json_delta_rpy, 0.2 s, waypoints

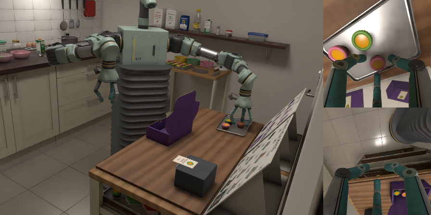R 459 -271 992, 0 0 -100, 0 100 0, 42, tips 0 -29 147, 25 14 147, -25 15 147. L 556 421 867, 4 3 -100, -73 69 -1, 58, tips 0 37 146, 32 -18 147, -32 -18 147. Base. Camera 1695 -468 1454, -87 33 -37, 32 94 8

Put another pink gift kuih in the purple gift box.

{"right": {"position": {"x": -0.2, "y": -0.1, "z": -0.2}, "thumb": {"thumb_x": 0.0, "thumb_y": 0.3, "thumb_z": 0.2}, "index": {"index_x": -0.4, "index_y": 0.0, "index_z": -0.1}, "middle": {"middle_x": 0.4, "middle_y": -0.4, "middle_z": 0.0}}, "left": {"position": {"x": 0.0, "y": 0.4, "z": -8.8}, "rotation": {"roll": 0.0, "pitch": -0.1, "yaw": 0.0}, "thumb": {"thumb_x": 0.0, "thumb_y": 0.1, "thumb_z": 0.0}, "index": {"index_x": 0.4, "index_y": -0.5, "index_z": -0.1}, "middle": {"middle_x": -0.2, "middle_y": 0.0, "middle_z": -0.1}}, "base": {"forward": 0.0, "left": -0.3, "turn_left": 0.0}}
